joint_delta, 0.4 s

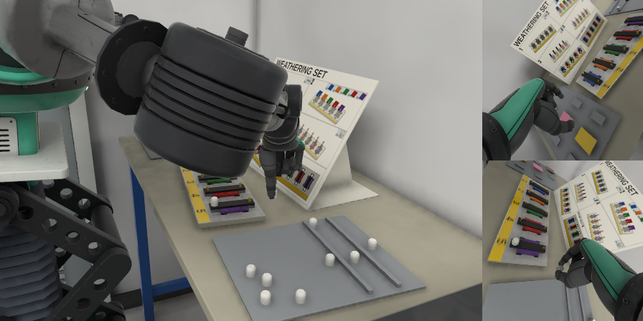R joints 65 65 -81 120 67 -43 1, 420 -126 79, 1 0 -100, 56 83 0, 2, tips 15 35 124, 16 59 125, 7 44 68, -10 40 60, -21 40 54. L joints 89 109 -97 124 98 -42 -22, 371 386 155, 0 0 -100, -86 50 0, 35, tips 15 -12 124, 15 -81 126, 7 -43 74, -10 -40 66, -21 -39 60. Torso joints 260. Base. Camera 65 -768 413, 39 85 -35, 91 -41 0

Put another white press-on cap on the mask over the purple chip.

R465394496518311440712498t501510497i501490497m500500496r500501497l500501498 L500500500501499500501501t500500500m500500500r500500499l500500500 B500500500
